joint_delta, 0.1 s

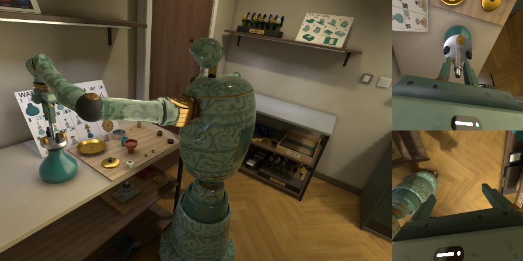R joints 91 14 87 122 53 122 3, 192 -568 175, 0 0 -100, 0 -100 0, 110. L joints 110 64 -85 70 137 -131 -38, 523 511 279, 0 0 -100, -100 3 0, 28. Torso joints 278. Base. Camera -384 918 716, 44 -78 -44, -83 -54 13

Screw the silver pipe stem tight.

R504501498500496500498500 L556500417498509537734500 T498 B500500500
